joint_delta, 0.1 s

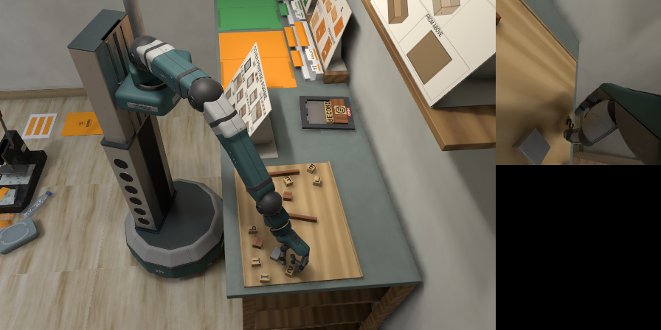R joints 36 77 57 5 -31, 658 -447 50, -7 -33 -94, 98 -21 0, 20, tips 15 22 125, 15 72 126, 7 43 74. Torso joints 786. Base. Camera 642 -982 1172, -15 62 -77, 97 24 0

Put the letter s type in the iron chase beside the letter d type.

R503522479498498500t500500500i500500500m500500500 B500500500
